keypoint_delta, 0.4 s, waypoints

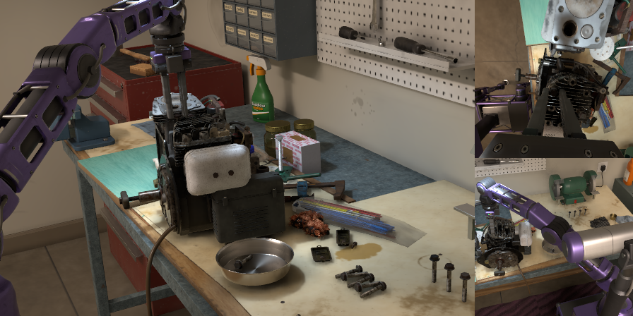R -161 407 1531, 2 100 5, 95 -3 32, 21. Camera 663, -2 32 95, 100 7 0

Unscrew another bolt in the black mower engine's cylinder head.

R500500500519499507481501490
